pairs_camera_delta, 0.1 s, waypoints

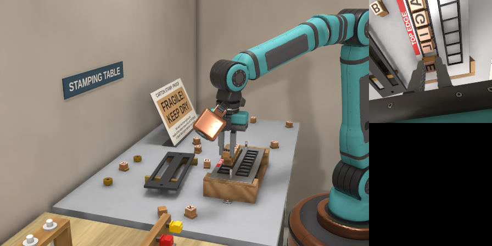R 124 83 1149, 0 96 29, 95 9 -31, 20. Camera 527, -1 -96 -29

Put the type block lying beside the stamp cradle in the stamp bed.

position x=+0 y=+28 z=+9 rotation rx=-0.1 ry=+0.3 rz=-0.1 grip=-6
